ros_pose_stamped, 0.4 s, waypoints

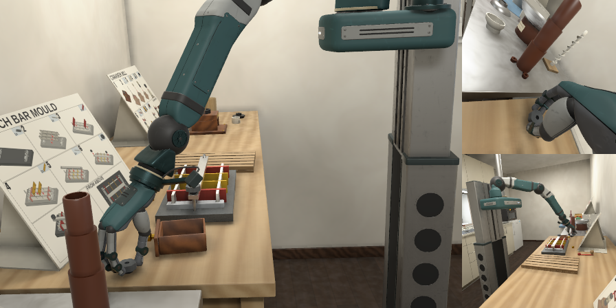R 498 528 18, 0 0 -100, 65 76 0, 24, tips 15 27 124, 24 65 125, 6 68 125. Base. Camera 183 1248 412, 16 -95 -26, -99 -15 -5
pose: {position: {x: 0.4977, y: 0.5279, z: 0.0179}, orientation: {x: 0.349, y: 0.937, z: 0.002, w: 0.001}}
gripper: {position: 0.0240}
thumb: {thumb_x: 0.0152, thumb_y: 0.0275, thumb_z: 0.1239}
index: {index_x: 0.0241, index_y: 0.0652, index_z: 0.1249}
middle: {middle_x: 0.0064, middle_y: 0.0677, middle_z: 0.1248}
base: {forward: 0.0000, left: 0.0000, turn_left: 0.000}

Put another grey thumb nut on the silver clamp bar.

pose: {position: {x: 0.4980, y: 0.5289, z: 0.1611}, orientation: {x: 0.349, y: 0.937, z: 0.002, w: 0.001}}
gripper: {position: 0.0099}
thumb: {thumb_x: 0.0161, thumb_y: 0.0415, thumb_z: 0.1203}
index: {index_x: 0.0231, index_y: 0.0589, index_z: 0.1232}
middle: {middle_x: 0.0062, middle_y: 0.0606, middle_z: 0.1225}
base: {forward: 0.0001, left: 0.0000, turn_left: 0.000}
